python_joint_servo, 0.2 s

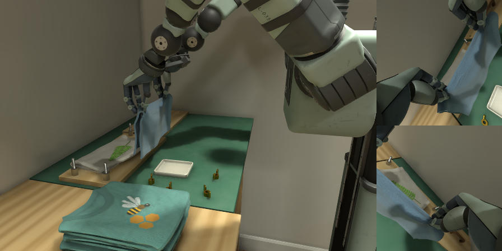R joints 157 -6 28 116 26 -4 21, 506 -81 200, 4 -1 -100, 99 -10 4, 0, tips 11 30 105, 14 42 105, 2 42 106, -11 38 102. L joints 142 25 48 117 42 3 -18, 503 90 199, 3 0 -100, -96 29 -3, 1, tips 14 -31 106, 20 -44 106, 4 -45 106, -11 -38 102. Torso joints 683. Base. Camera 198 735 378, 25 -92 -31, -97 -26 -1
right.servo_j([2.734, -0.096, 0.483, 2.025, 0.446, -0.078, 0.368])
right.gripper.move(0.000)
right.move_thumb(0.011, 0.030, 0.105)
right.move_index(0.014, 0.042, 0.105)
right.move_middle(0.002, 0.042, 0.106)
right.move_ring(-0.011, 0.038, 0.102)
left.servo_j([2.476, 0.428, 0.832, 2.039, 0.728, 0.045, -0.313])
left.gripper.move(0.001)
left.move_thumb(0.014, -0.031, 0.106)
left.move_index(0.020, -0.044, 0.106)
left.move_middle(0.004, -0.045, 0.106)
left.move_ring(-0.011, -0.038, 0.102)
torso.move(0.683)
base.move(0.000, 0.000, 0.000)

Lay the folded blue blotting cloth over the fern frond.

right.servo_j([2.628, -0.118, 0.441, 1.968, 0.437, -0.016, 0.360])
right.move_thumb(0.015, 0.051, 0.097)
right.move_index(0.016, 0.031, 0.101)
right.move_middle(0.004, 0.035, 0.102)
left.servo_j([2.381, 0.388, 0.803, 1.964, 0.678, 0.101, -0.351])
left.gripper.move(0.000)
left.move_thumb(0.015, -0.054, 0.097)
left.move_index(0.017, -0.030, 0.100)
left.move_middle(0.004, -0.038, 0.103)
left.move_ring(-0.010, -0.038, 0.102)
